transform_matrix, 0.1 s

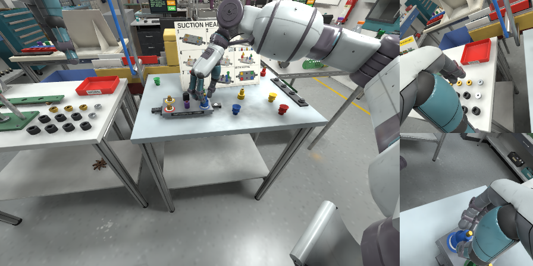R 619 -378 80, 1 0 -100, -2 100 0, 21, tips 21 37 153, 34 79 154, 9 79 154. L 768 -45 265, 0 0 -100, -100 0 0, 119, tips 22 14 152, 30 -130 154, 6 -130 154. Base. Camera 240 -51 375, 55 -44 -71, -62 -78 0
right matrix: -1.000 -0.022 0.015 0.619 -0.022 1.000 -0.003 -0.378 -0.015 -0.004 -1.000 0.080; gripper: 0.021; thumb: 0.021 0.037 0.153; index: 0.034 0.079 0.154; middle: 0.009 0.079 0.154
left matrix: 0.000 -1.000 0.001 0.768 -1.000 0.000 0.001 -0.045 -0.001 -0.001 -1.000 0.265; gripper: 0.119; thumb: 0.022 0.014 0.152; index: 0.030 -0.130 0.154; middle: 0.006 -0.130 0.154
base: 0.000 0.000 0.000

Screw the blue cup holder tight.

right matrix: -0.885 -0.466 -0.001 0.620 -0.466 0.885 -0.008 -0.376 0.005 -0.006 -1.000 0.080; gripper: 0.022; thumb: 0.021 0.038 0.153
left matrix: -0.001 -1.000 0.000 0.768 -1.000 0.001 0.000 -0.045 0.000 0.000 -1.000 0.265
